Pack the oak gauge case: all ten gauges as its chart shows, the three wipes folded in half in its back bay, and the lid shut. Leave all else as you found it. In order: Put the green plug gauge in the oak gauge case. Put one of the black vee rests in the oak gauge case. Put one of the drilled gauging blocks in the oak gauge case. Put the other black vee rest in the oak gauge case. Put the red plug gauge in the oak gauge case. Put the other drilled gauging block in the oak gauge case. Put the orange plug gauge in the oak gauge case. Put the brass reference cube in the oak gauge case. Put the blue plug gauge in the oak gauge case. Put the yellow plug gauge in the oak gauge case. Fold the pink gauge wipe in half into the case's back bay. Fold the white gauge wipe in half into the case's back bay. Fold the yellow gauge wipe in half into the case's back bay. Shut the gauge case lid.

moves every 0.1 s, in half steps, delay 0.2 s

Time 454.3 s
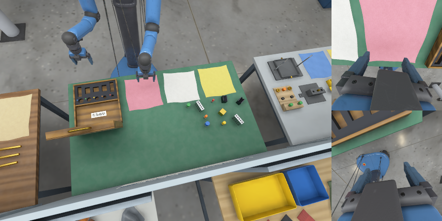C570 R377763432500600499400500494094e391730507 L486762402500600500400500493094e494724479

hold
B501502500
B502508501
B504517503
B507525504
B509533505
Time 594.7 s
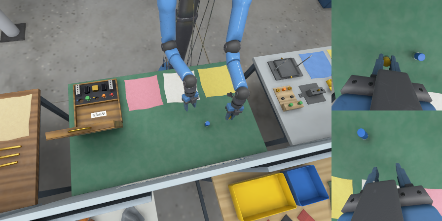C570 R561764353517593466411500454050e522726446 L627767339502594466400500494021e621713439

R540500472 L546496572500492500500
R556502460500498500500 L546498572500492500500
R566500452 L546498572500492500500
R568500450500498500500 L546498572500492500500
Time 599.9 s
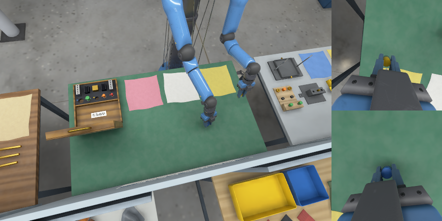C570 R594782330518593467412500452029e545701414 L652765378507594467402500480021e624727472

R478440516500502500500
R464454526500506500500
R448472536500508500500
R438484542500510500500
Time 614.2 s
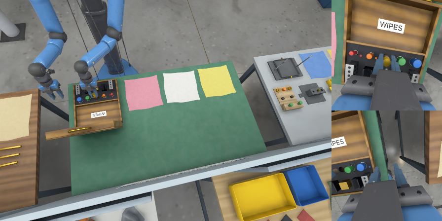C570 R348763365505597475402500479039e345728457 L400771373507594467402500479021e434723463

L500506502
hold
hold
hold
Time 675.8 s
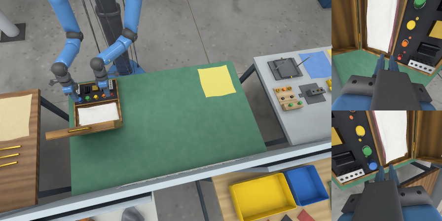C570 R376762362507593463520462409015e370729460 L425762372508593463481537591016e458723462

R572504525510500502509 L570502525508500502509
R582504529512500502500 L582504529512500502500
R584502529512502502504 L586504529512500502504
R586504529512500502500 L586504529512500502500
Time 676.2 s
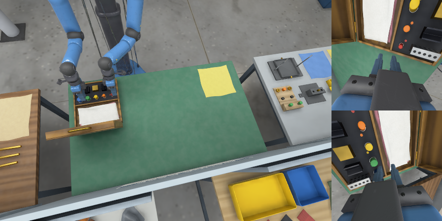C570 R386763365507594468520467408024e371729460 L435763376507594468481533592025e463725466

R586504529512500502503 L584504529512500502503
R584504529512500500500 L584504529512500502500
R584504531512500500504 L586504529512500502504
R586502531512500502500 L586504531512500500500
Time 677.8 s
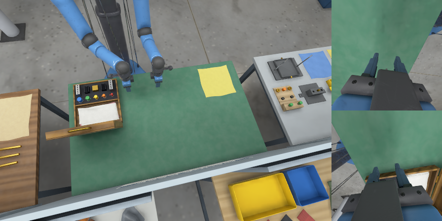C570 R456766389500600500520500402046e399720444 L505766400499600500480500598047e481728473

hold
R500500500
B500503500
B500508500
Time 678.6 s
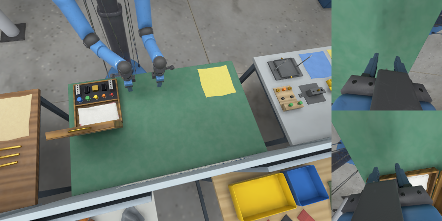C570 R459766390501600500520500402046e402720444 L508766400500600500480500598047e484728474

B500533500
B500537500
B500541500
B500544500
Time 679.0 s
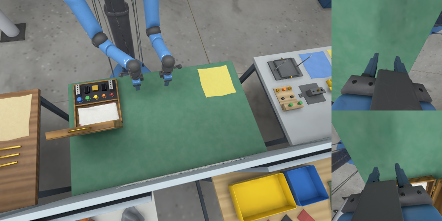C570 R473766392501600500520500402046e414720446 L522766403500600500480500598047e496728476

B500548501
B500551501
B500553500
B500555500
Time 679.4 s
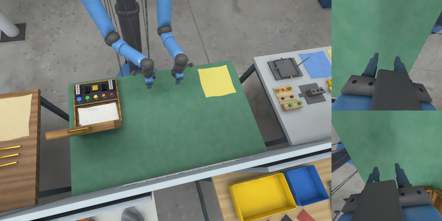C570 R493766396501600500520500402046e433720450 L542766407500600500480500598047e516728480

B500557500
B499559500
B499559500
B500559501
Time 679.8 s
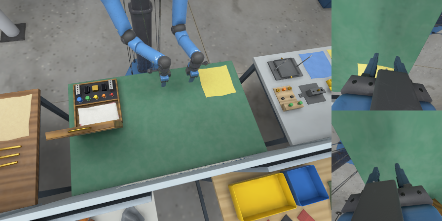C570 R517766401500600500520500402046e457720455 L566766412500600500480500598047e540728485

B500559501
B500558500
B500556500
B500554500
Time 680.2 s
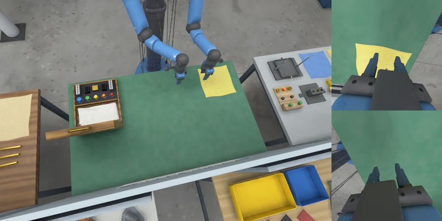C570 R544766407500600500520500402046e483720460 L592766418500600500480500598047e565728490

B500553500
B500550500
B500547500
B500543500
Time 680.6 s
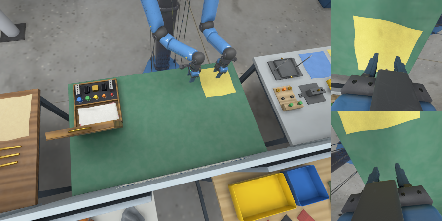C570 R564766411500600500520500402046e507720465 L613766422500600500480500598047e589728495

B500540500
B500535501
B500531501
B500526500
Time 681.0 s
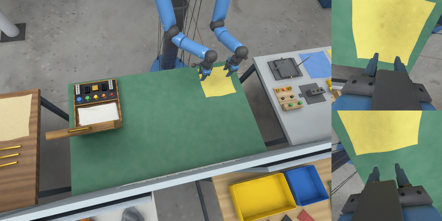C570 R586766415500600500520500402046e526720469 L634766426499600500480500598047e609728499

B499522499
B499516500
B500511500
B501506500
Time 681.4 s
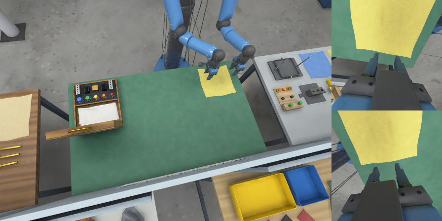C570 R596766417500600500520500402046e538720471 L644766428499600500480500598047e620728501

hold
hold
hold
hold
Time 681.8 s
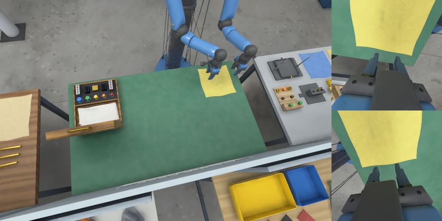C570 R599766418500600500520500402046e541720472 L647766429500600500480500598047e624728502

hold
hold
hold
hold
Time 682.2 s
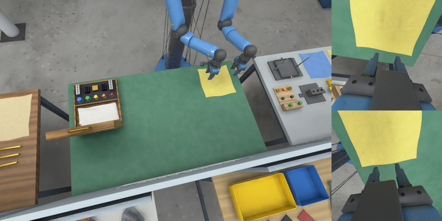C570 R598766418500600500520500402046e541720472 L647766429500600500480500598047e623728502

hold
R498512500 L498512498
R496528502 L498528498
R494550502500502500500 L496548496500502500500
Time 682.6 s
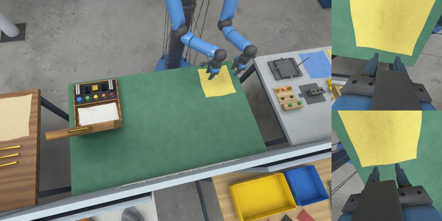C570 R598766418500600500520500402046e541720472 L647766428500600500480500598047e623728502

R494566500 L496564492
R494570500 L496568492
R494562502 L498562494
R496548502 L498548498
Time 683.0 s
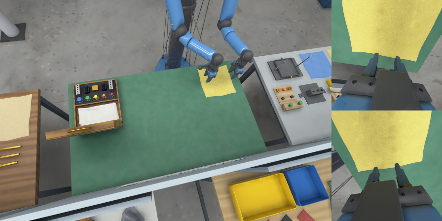C570 R597778418500600501519500402046e540721473 L646778427500600500481499598047e623728503

R500536500 L500536500
R502526500 L500526502
R500518500 L500518502
R500512500 L500510500
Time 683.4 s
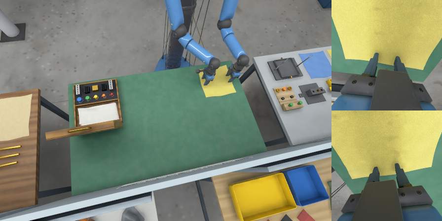C570 R597789418500600501519500402046e539721473 L646788427500600500481500598047e623728503

R500510500 L500510500
hold
hold
R500512500500500500490 L500512500500500500490
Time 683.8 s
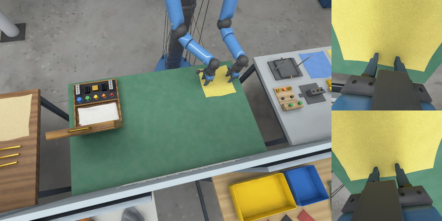C570 R597790418500600500519500402046e540721472 L646789427500600500480500598047e623728502

R500512500500500500490 L500512500500500500490
R500512500500500500490 L500512500502500502490
hold
L500512500500500502490
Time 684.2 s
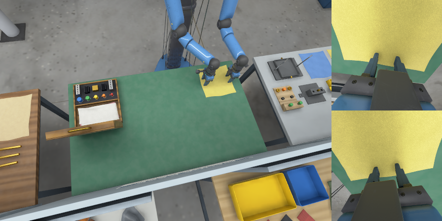C570 R597790418500600500519500402046e540721472 L646789427501600500481500598047e623728503

R498512500500500500490 L500512502500500500490
R498512500500500500490 L500512502502500500490
R500512498500500500490 L500512500502500502490
L500512498500500502490
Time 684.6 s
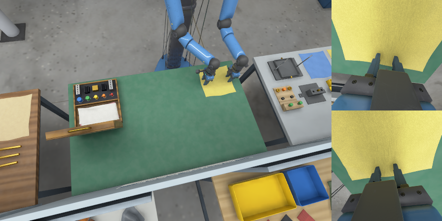C570 R597790418500600500519500402037e540721472 L646789427501600500480500598032e623728503

L500512500500502502490
R498512498500500500490 L500512500502502500490
R498512498500500500490 L502512500502500500491
R498512498500500500490 L502512500500500502495
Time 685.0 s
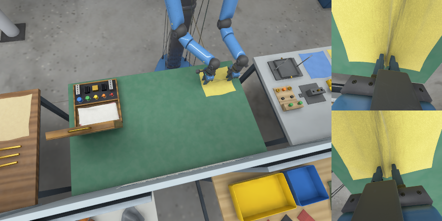C570 R597790418500600500519500402021e540721472 L646789427500600500481500598012e623728503

R498512498500500500490 L502512500500500502495
R500512498500500500495
R500512498500500500495
hold
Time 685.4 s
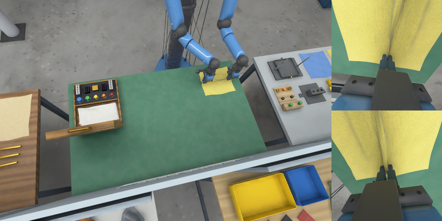C570 R597790418500600500519500402006e540721473 L646789427500600499481501598003e623728503

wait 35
R498504498 L500504500
R498494498500500500500 L500494500500500500500
R498474498498500500500 L500474498498500500500
R498456500496500500500 L500456500496500500500
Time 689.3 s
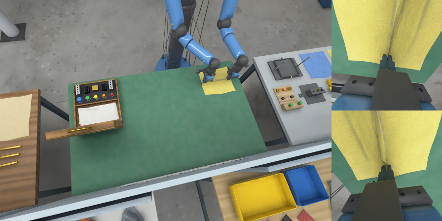C570 R597789418500600500519500402003e540721473 L646789427500600500481500598003e623728503

R498448502494500500500 L500446502494500500500
R498446502494500500500 L500444502494500498500
R498446500494500498500 L500446502494500498500
R500446498492500498500 L502448500492500500500
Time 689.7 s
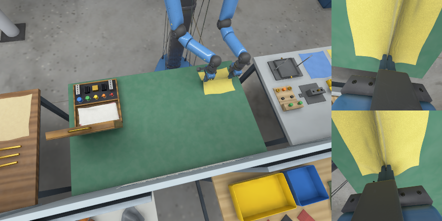C570 R597781417501600497519497402003e538722474 L646781426500600497481503598003e622728504

R502448494488500498500 L502448498486498498500
R502448492482498498500 L502448496482498496500
R500448490478498498500 L502448496480498496500
R500450486478498496500 L504450490480498496500
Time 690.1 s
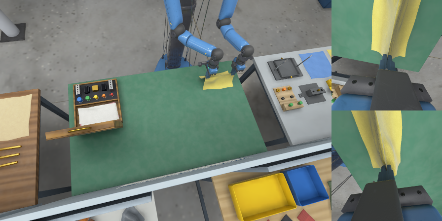C570 R597769417502599490519490402003e537723476 L646769426502599489480511597003e622729507

R504458474482498496500 L506460478482498496500
R508468462484500498500 L508468466484498496500
R511474452484500498500 L511474454486500496500
R511478446486500498500 L513478448486500496500
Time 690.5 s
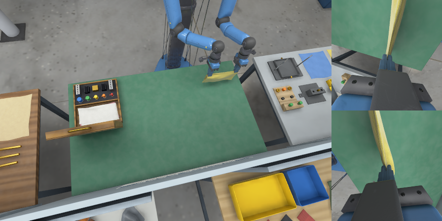C570 R598759414506597475520474405003e536724478 L647758424505597475480526594003e621729510

R511480446486500498500 L513478446486500498500
R509478448486500498500 L511478448486500498500
R509478452486500496500 L511478452486500496500
R509480454486500496500 L511480456486500496500
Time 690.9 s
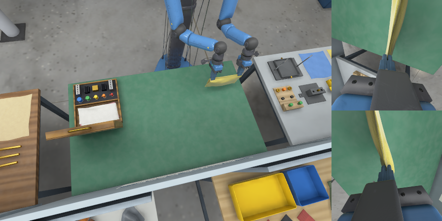C570 R600753402507593464520464409003e539722475 L649753413507593465480536591003e623728504

R506486466490500498500 L508484466490500498500
R504490478494500500500 L504492478494500498500
R500496490 L502496490
R498498498498500500500
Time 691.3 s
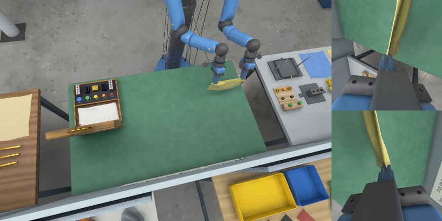C570 R602749393510589456519455413003e541720471 L651749403509589456481545587003e624727499

hold
hold
hold
hold
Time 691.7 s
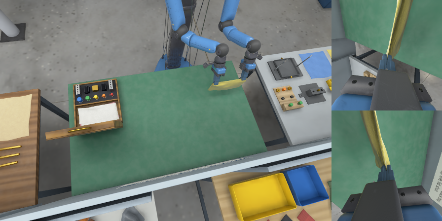C570 R602748391510589455519454413003e542720471 L652748402509589455481546587003e624727499

hold
hold
hold
hold
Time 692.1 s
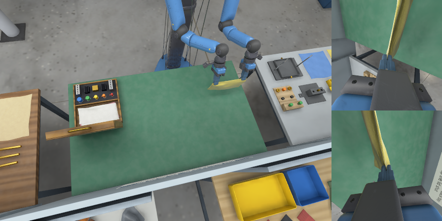C570 R602748392510589455519454413003e541720471 L652748402509589455481546587003e624727499

R500500500
hold
hold
B500496500
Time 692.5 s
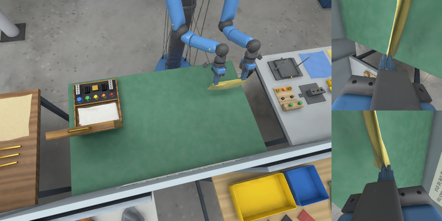C570 R602749392510589455519454413003e541720471 L651748402509589455481546587003e624727499

B500490500
B500483500
B500477500
B500470500
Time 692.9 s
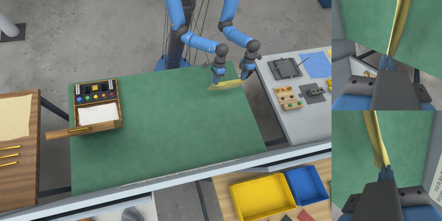C570 R601749391510589455519454413003e540720471 L650749402509589455481546587003e622727498

B501464500
B501459500
B500455501
B500450501
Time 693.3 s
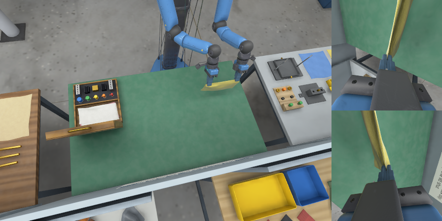C570 R589749389510589455519454413003e527720468 L638748399509589455481546587003e610727496

B500446500
B501443500
B501440500
B500437500
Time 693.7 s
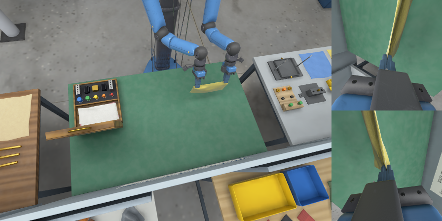C570 R568749384510589455519454413003e506720464 L617749395509589455481546587003e589727491

B500435500
B501435500
B501435500
B500435501
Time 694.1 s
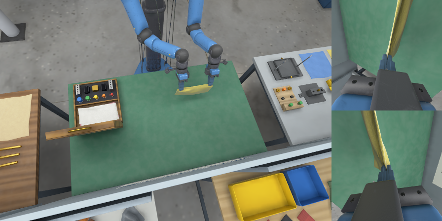C570 R544749379510589455519454413003e479720458 L593749390510589455481546587003e561727486

R500500500 B500435501
B500437500
B501440500
B501443500
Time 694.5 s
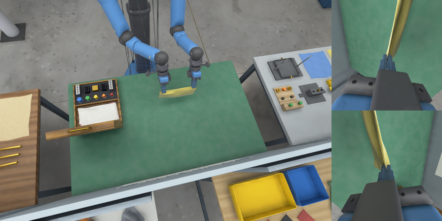C570 R512749373510589455519454413003e451720452 L561748383510589455481546587003e533727480

B500447500
B500450500
B500455500
B500460500
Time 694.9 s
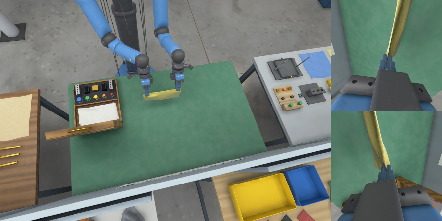C570 R486749367510589455519454413003e426720447 L535748378510589455481546587003e508727475

B500465500
B501471501
B501478500
B500484500
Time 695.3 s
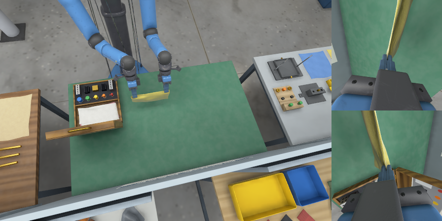C570 R468749364510589455519454413003e408720443 L517748374510589455481546587003e490727471

B500490500
hold
hold
hold
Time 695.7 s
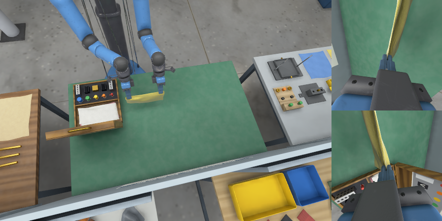C570 R461749362510589455519454413003e400720441 L510748373510589455481546587003e483727469

hold
hold
hold
hold
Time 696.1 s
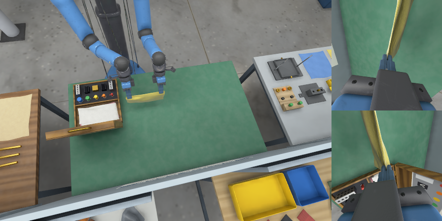C570 R462749362510589455519454413003e400720441 L511748373510589455481546587003e483727469

hold
hold
hold
hold
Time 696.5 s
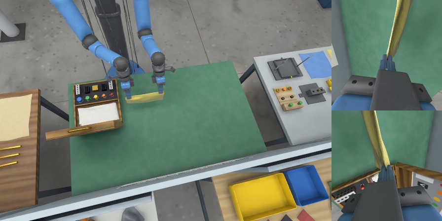C570 R461749362510589455519454413003e400720441 L510748373510589455481546587003e483727469

hold
hold
R488498496 L488498496
R476498492 L476498490
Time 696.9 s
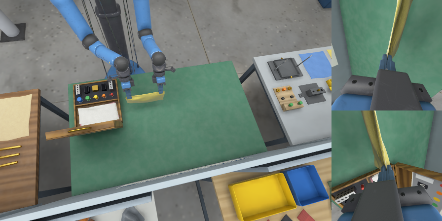C570 R462749362510589455519454413003e400720441 L511748373510589455481546587003e483727469

R458500483 L458498481
R440498475 L440498475
R429498469 L430498471
R427498469 L427498469498500500500
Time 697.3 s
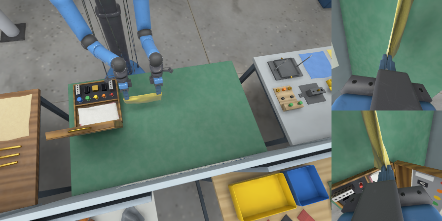C570 R457749360510589455519454413003e398721441 L505748370510589455481546587003e482727468

R428498471 L429498469
R428498471498502500500 L428498471
R428498471 L428498471
R429498469 L428498471
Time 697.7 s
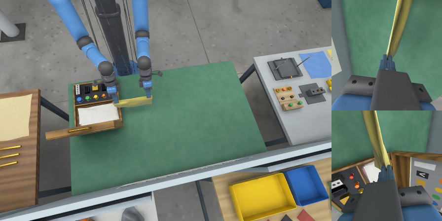C570 R441748353510589455519454413003e391723441 L490748364510589455481547586003e478726464

R427500469 L429498469
R427498469 L429498469
R428498471 L428498471
R428500471 L426500471
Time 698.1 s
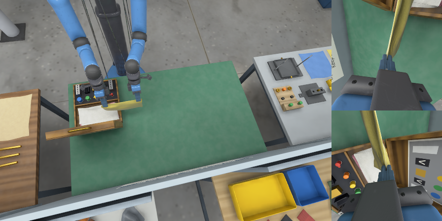C570 R425748346510588454518453414003e385724440 L474748357510589455481546586003e473723458

R427500469 L426500471
R429498469 L428498471
R429498469 L429498469
R428500471 L430500471
